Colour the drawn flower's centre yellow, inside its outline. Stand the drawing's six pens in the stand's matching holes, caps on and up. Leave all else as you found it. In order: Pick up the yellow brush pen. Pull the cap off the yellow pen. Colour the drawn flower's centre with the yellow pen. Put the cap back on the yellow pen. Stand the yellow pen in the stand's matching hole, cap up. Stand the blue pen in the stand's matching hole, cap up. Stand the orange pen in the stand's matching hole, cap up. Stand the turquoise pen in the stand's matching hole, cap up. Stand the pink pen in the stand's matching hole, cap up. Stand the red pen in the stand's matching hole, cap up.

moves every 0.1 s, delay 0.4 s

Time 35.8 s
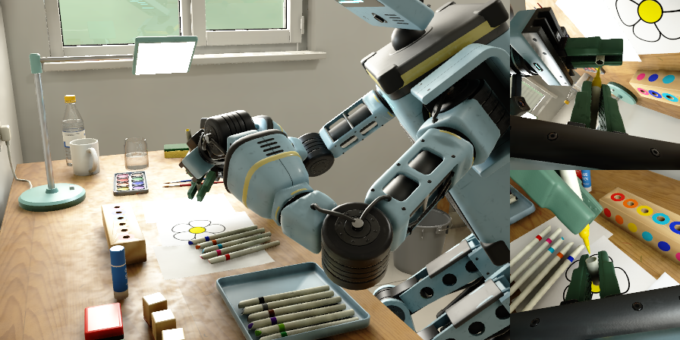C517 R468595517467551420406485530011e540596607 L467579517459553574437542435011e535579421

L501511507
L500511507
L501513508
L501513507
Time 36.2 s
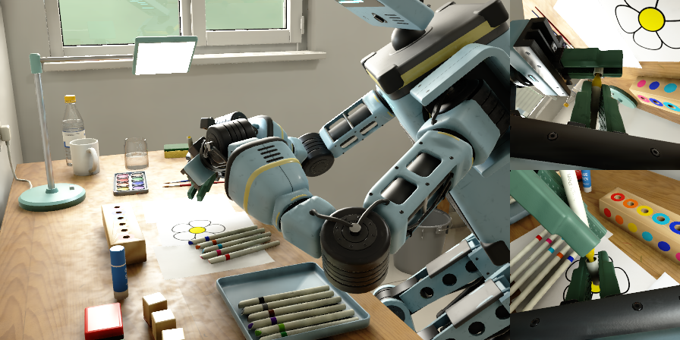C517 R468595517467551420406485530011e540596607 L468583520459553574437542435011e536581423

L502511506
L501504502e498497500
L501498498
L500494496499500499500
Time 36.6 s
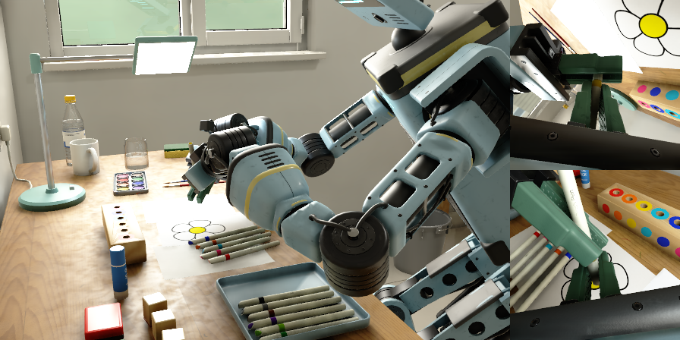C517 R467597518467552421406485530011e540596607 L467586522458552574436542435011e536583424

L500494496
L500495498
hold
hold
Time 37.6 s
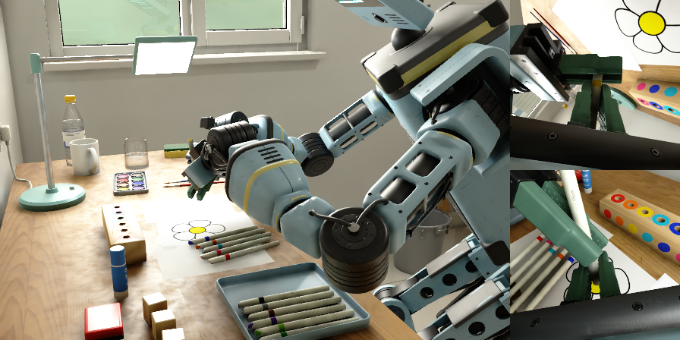C517 R468595516467550420406485530011e540596607 L468584521459553574437542435011e535581423

hold
R500499500497502497500 L499499501
R500498499493504493500 L497497501500500501500
R500497499489506490500 L496495502501499502500
R500498499487508489500 L495494503501499502500
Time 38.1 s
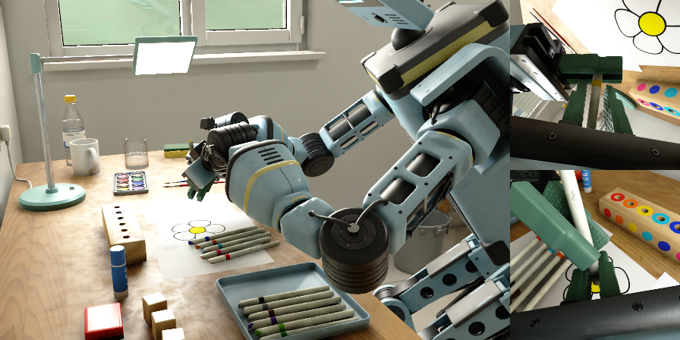C517 R468595517467550420406485530011e540596607 L468584521459553574437542435022e535581423

R500497499485509487500 L494494504501499502500
R500496499483510485500 L493494504501499503500
R499496499482510485500 L493495505501499503500
R499497500483510485500 L493495507501499503500
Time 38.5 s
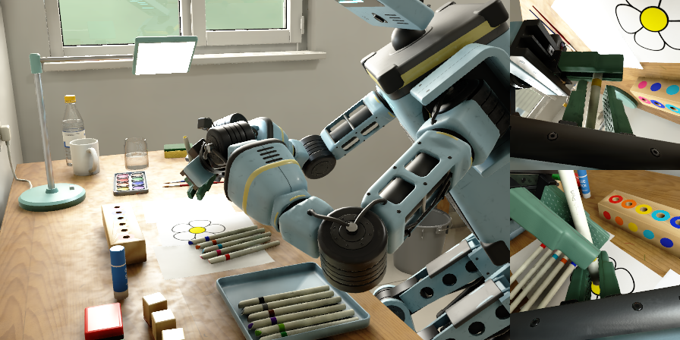C517 R467594517467546417407497535011e541598606 L467583521458552574437541435022e535581424

R499497500484509486500 L493497507501498503500
R499497500486508488500 L494498506500498503500
R500497500489507490500 L496499505500499502500
R500497499491505492500e510508489 L497499504500500502478
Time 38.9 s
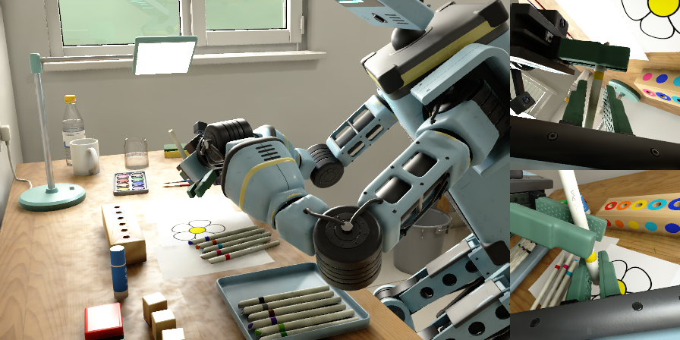C517 R467593516463533413415526546011e547604603 L464581523455550574436540434022e533582426

R500499500495503495500 L498499502
R500501500
R500500500500500500500
hold
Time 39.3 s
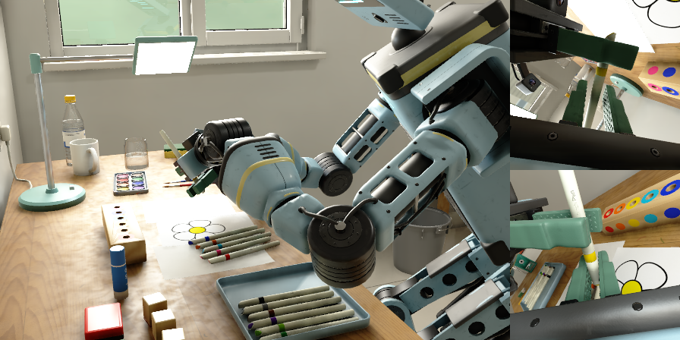C517 R467592516458522412428551547011e552609599 L461580526452547574436538433022e532582429

hold
R500500500500500500524
hold
hold
hold
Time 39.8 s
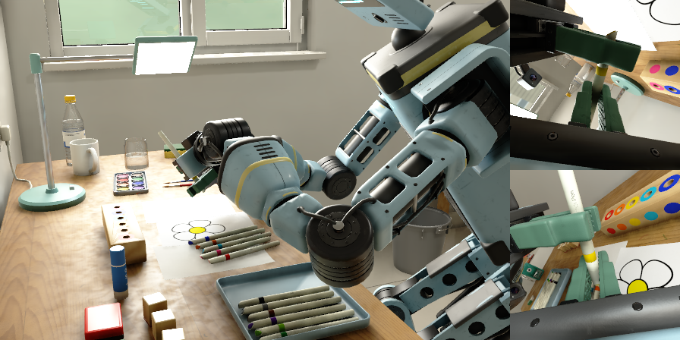C517 R467591516456520412432556546011e554610597 L461579526451547574435537433010e532582429

R501500502 L500501500
R503499506
R507497515 L500500499499500502500
R513494526 L499499498496501506500
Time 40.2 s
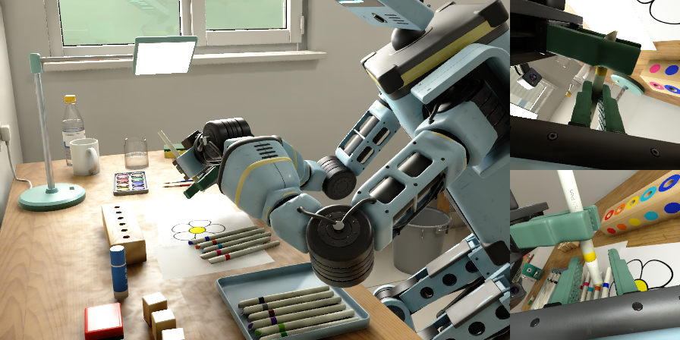C517 R467591516456520412432556546035e554610597 L461579526451547574435537433010e532582429

R518492536 L499498497490504512500
R520491541500500501500 L498497495484506519500
R515491541501500505500 L498496493480507524500
R506492537503499511500 L498496493478507526500
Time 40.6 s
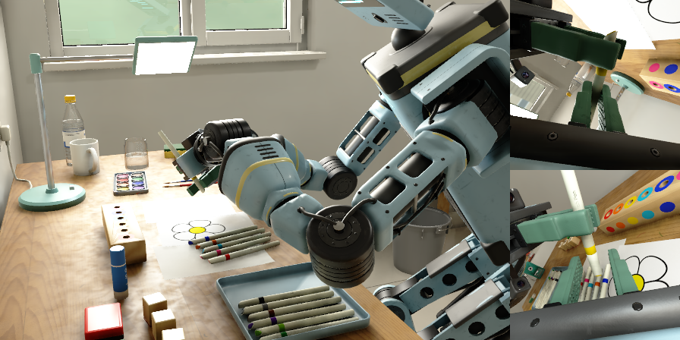C517 R469590521456520412432556547035e555611600 L461579526450547573434535433010e532582429

R497493534505498517500 L498496492477507526500
R491493532506499522500 L497495492476507526500
R488493531507499524500 L497495492475506526500
R488494530507499524500e502497511 L497494491475506525500
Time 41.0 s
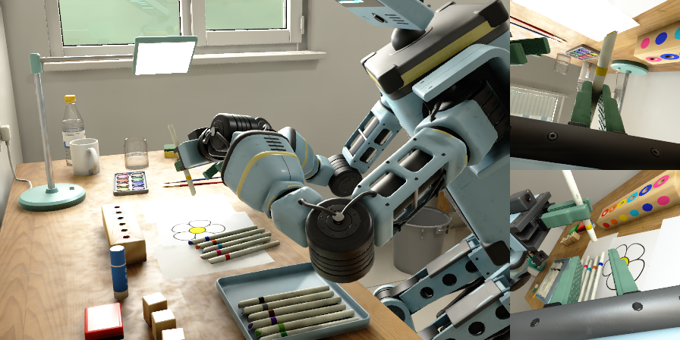C517 R476587538455519413429552547035e561613613 L460578524442548566424496436010e531579427

R489494527506499522500 L498494491474506524500
R492496521505499517500 L498494491473505524500
R495497513503499511500 L497495491472504523500e496488498
R497499505 L496496491471503522500e496488498
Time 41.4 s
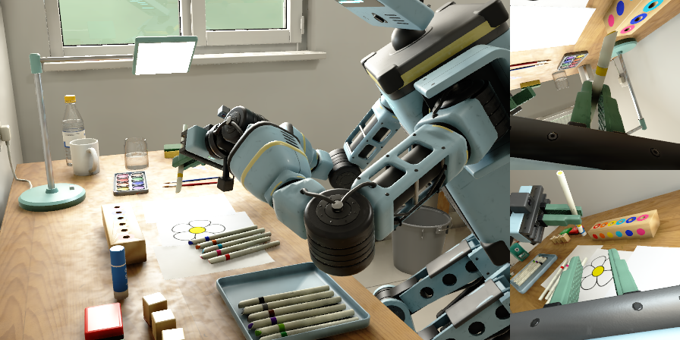C517 R472584552452512413416522549035e563612622 L459576520429545554430446454010e530575425

R499500501 L495498491470502520500e495490502
L495499491470501519500e494491504
L494501491468500518500
L493502491468499516500
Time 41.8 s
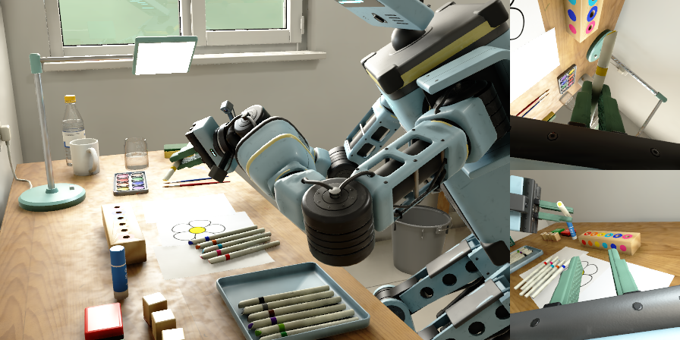C517 R469582560451506413413500549035e564611625 L458573516418539542453413489010e529570423

L492502491467498515500
L493502490467497514500
L494502490466496512500
L493501490466495511500e489490513
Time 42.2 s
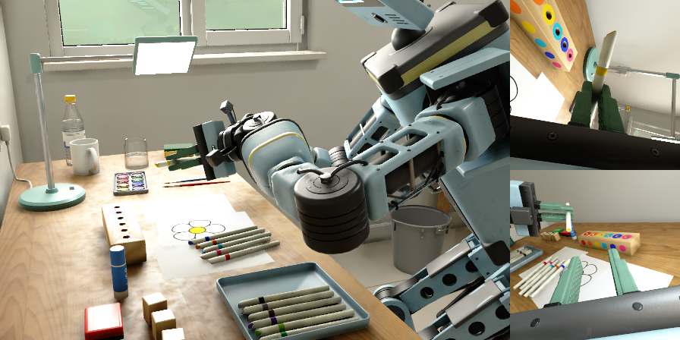C517 R469582560451506413413500549035e564611625 L455573512408531526478408533010e527566424

L493501491466494510500e488489515
L494501490465492509500e489491515
L495501490466491507500e490493516
L495501491468491506500e490492517
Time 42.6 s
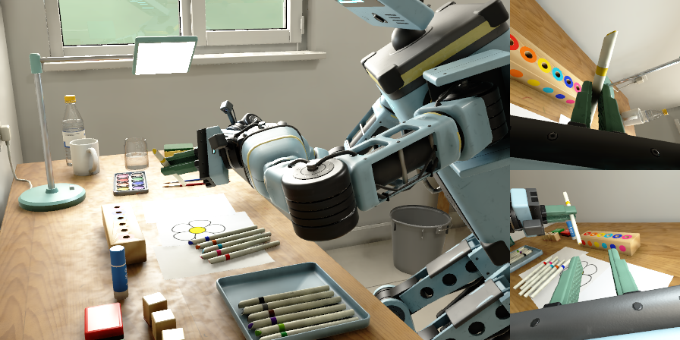C517 R469582560451506413413500549035e564611625 L452574508403521508491433573010e523563428

L496501493473492504500
L497500495481494503500
L498500497489497502500
hold
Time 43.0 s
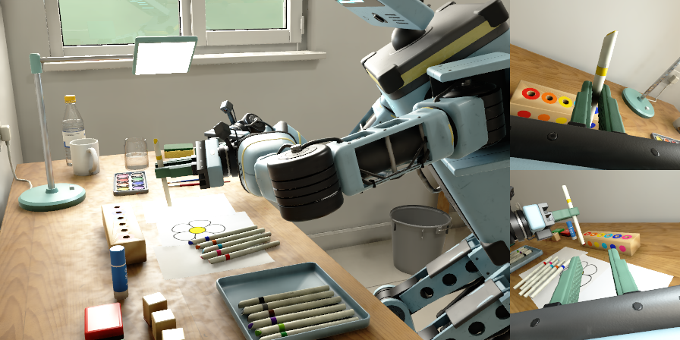C517 R469582560451506413413500549035e564611625 L450574504401508488486476596010e518559435

L500500500
hold
hold
hold
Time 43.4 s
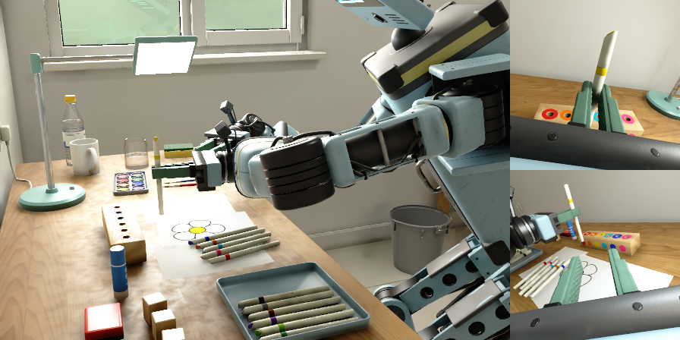C517 R469582560451506413413500549035e564611625 L449574502402500479479500598010e516557439

L493501498
L485501497
L476501495
L470501495
L469501495500500500500
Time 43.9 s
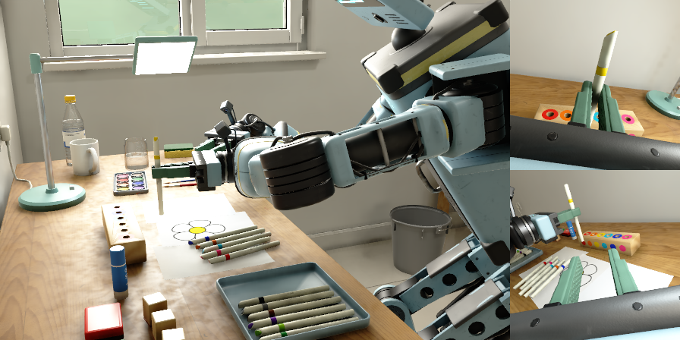C517 R469582560451506413413500549035e564611625 L448574502402500480480500598010e516557439

L472502495
L479503496e498497504
L487505497
L494505499
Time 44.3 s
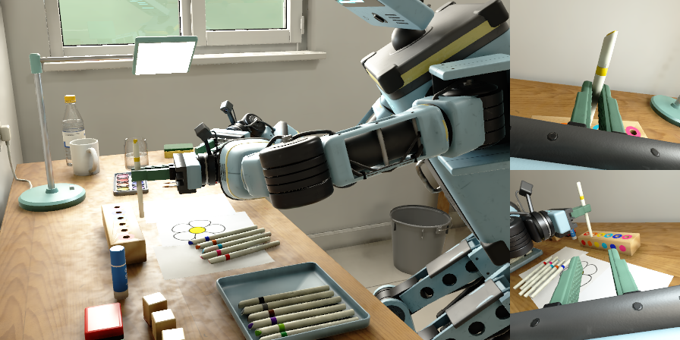C517 R469582560451506413413500549035e564611625 L437575500402500479479500598010e516557440

L498507500
L500510500
L500514500
L500517500
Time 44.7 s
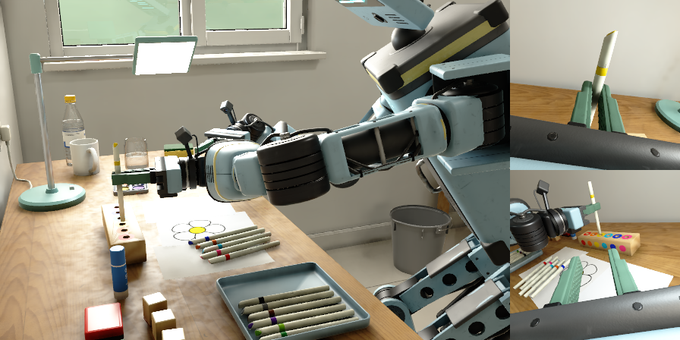C517 R469582560451506413413500549035e564611625 L429576498402500479479500598010e515556442

L500517500
L500513499
L500507499
L500503500
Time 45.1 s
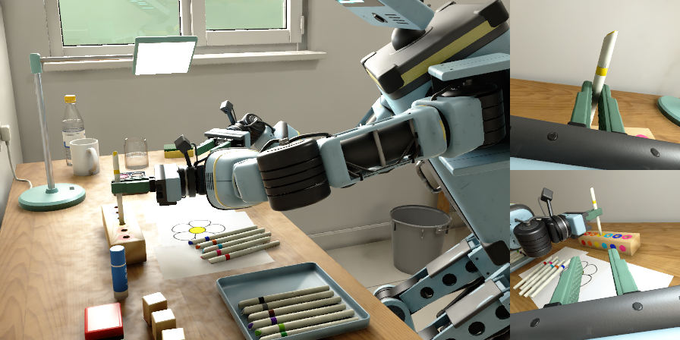C517 R469582560451506413413500549035e564611625 L429581498402500479479500598010e515559443

hold
hold
hold
L500499500500500500514
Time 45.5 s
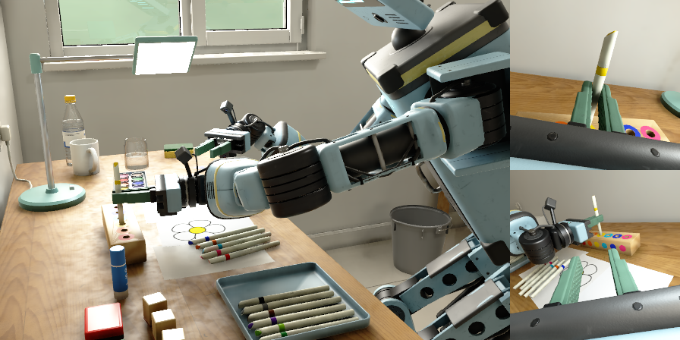C517 R469582560451506413413500549035e564611625 L429586498402500479479500598010e515562444

hold
hold
hold
hold
hold
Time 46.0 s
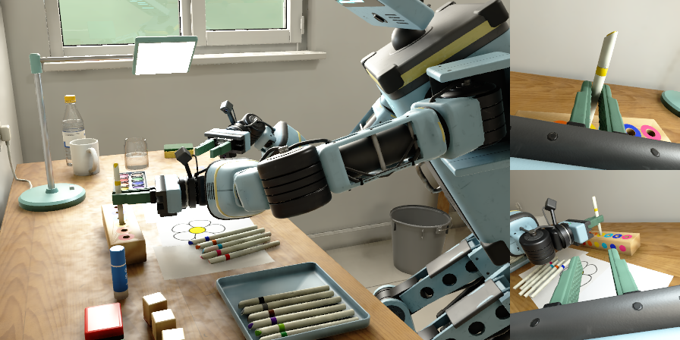C517 R469582560451506413413500549035e564611625 L429586498402500479479500598018e515562444

hold
hold
hold
hold
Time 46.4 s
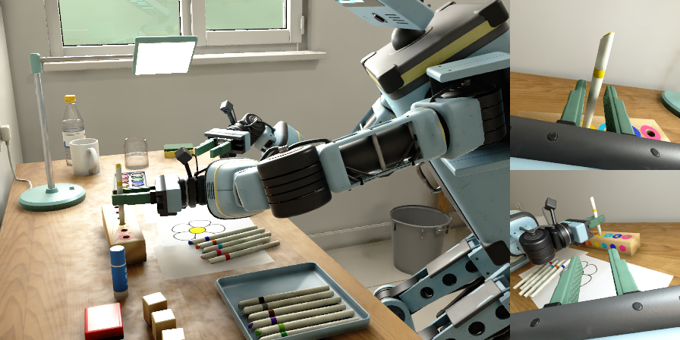C517 R469582560451506413413500549035e564611625 L429586498402500479479500598024e515562444

hold
hold
L501500501
L506500501
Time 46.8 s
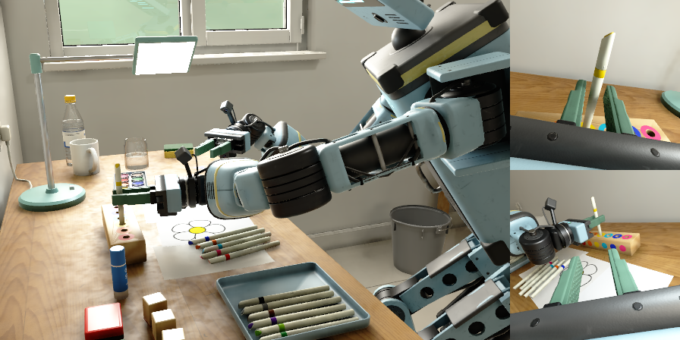C517 R469582560451506413413500549035e564611625 L429586498402500479479500598024e515562444

L512499502500500499500
L520498503502499495500
L527497505504497489500e500492495
L531497506508496481500
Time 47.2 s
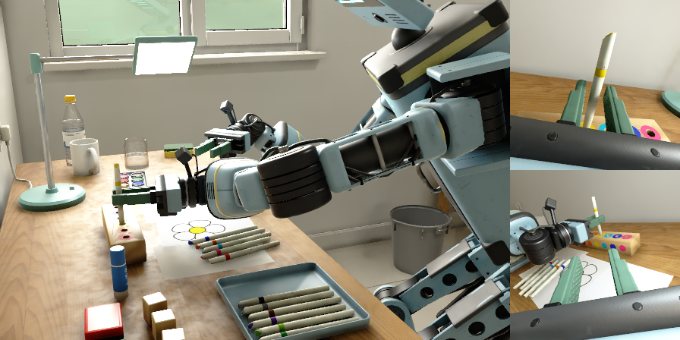C517 R469582560451506413413500549035e564611625 L429586498402500479479500598024e515562444

L533497507511494473497
L535503506513493467500
L537509506514493465500
L537515505514493465500
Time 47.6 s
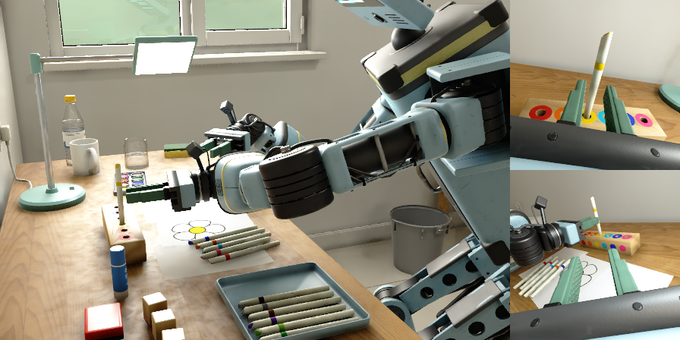C517 R469582560451506413413500549035e564611625 L437585499403509478478499597024e516561442

L538520505514493464497
L538522506514493464500e500504502
L538520506514493464500
L538519507514494465500e502506498
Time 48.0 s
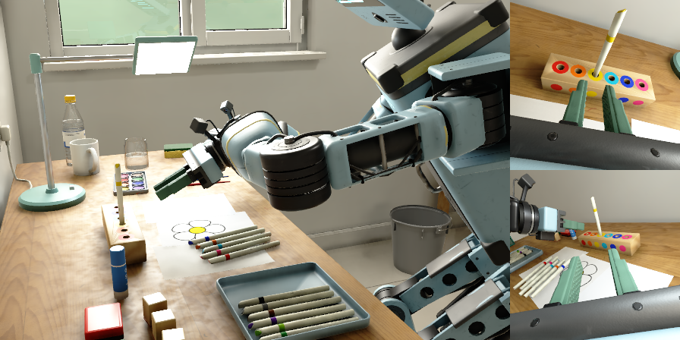C517 R469582560451506413413500549035e564611625 L452587502419553476467493594021e515557441

L536519506513494467500e502504497
L528519505510495475500e503506497
L520519503507496482500
L511517502504498490500
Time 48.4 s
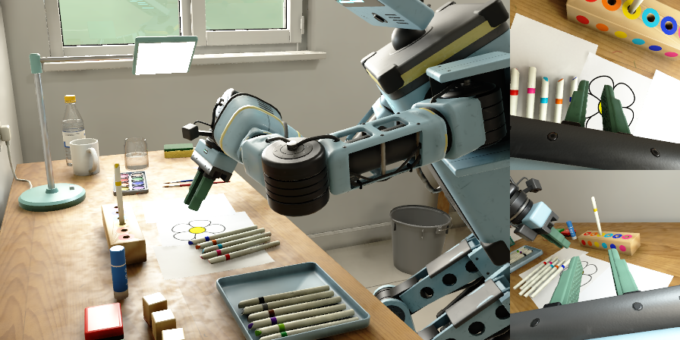C517 R469582560451506413413500549035e564611625 L468595505460590485455494589018e516559441

L503512501
L500506500
hold
hold
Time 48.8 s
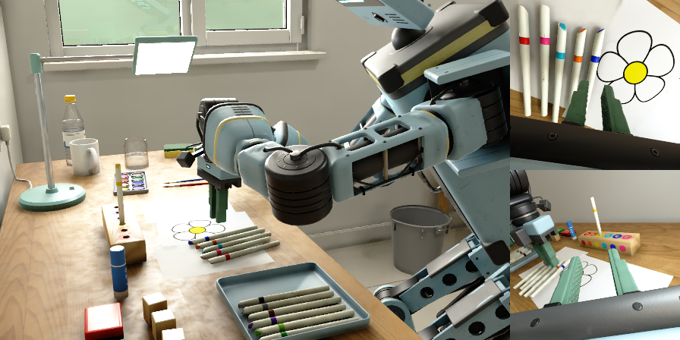C517 R469582560451506413413500549035e564610625 L481604507497600499448500585018e517563440

hold
L500503500
L499506500500499500500
L499509499
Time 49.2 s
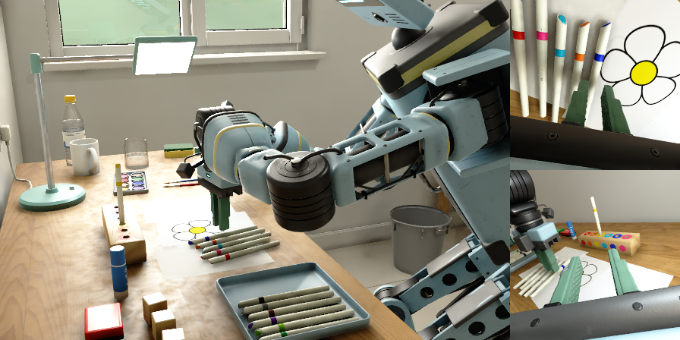C517 R469582560451506413413500549035e564610625 L482607507500600500447500585018e517564440

L499510499
L499509500
L500508500
hold
hold
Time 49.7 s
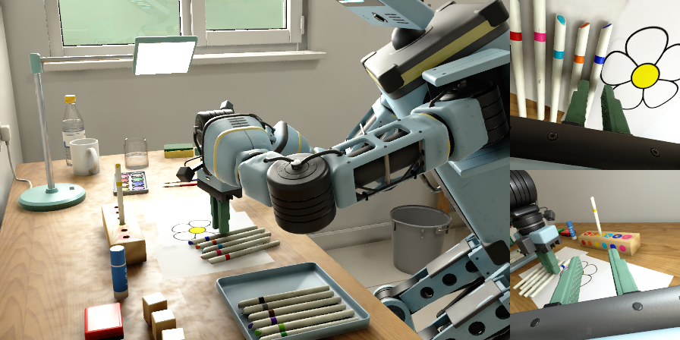C517 R469582560451506413413500549035e564610625 L481609507500600500446500584018e518566440

L500500500500500500497
L500500500500500500482
hold
hold
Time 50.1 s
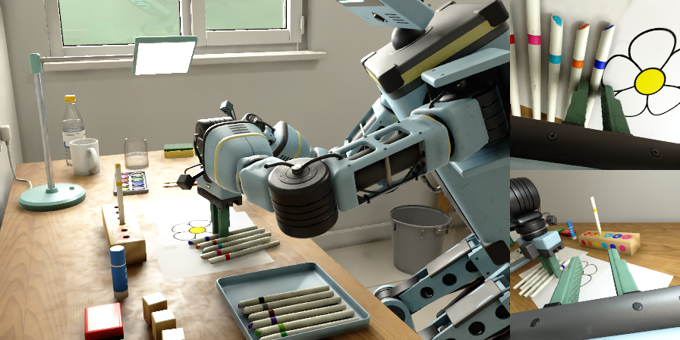C517 R469582560451506413413500549035e564610625 L481612507500600500446500584018e518567440

hold
hold
hold
L500496500
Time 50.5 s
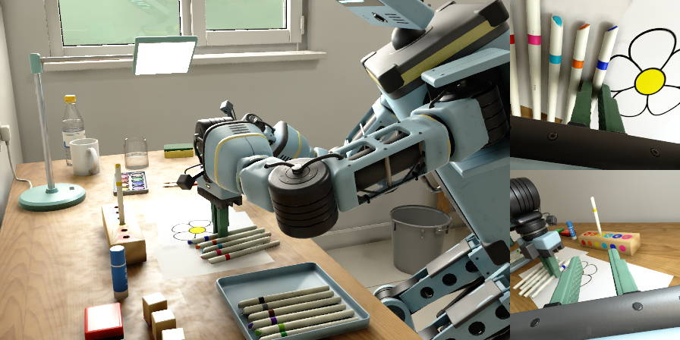C517 R469582560451506413413500549035e564610625 L481612507500600500446500584010e518567440

L499490500499500501500
L496484501498501504500
L492480503497502508500
L485478504494503515500
L480479505491504521500
L477479506490505524500
L476478507490505526500
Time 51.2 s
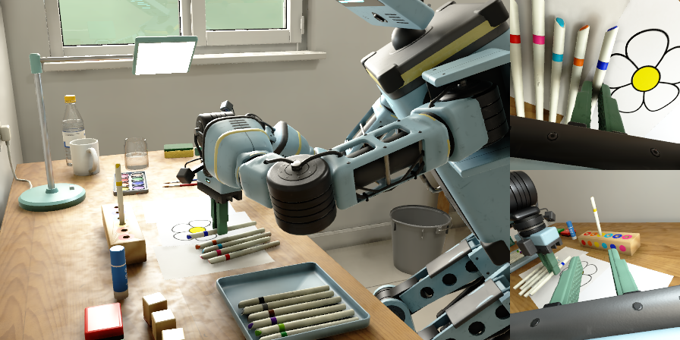C517 R469582560451506413413500549035e564610625 L481609507498600499447500585010e518565440

L476478506490505526500
L477478507490505526500
L477477507490505526500
L477476507490505526500
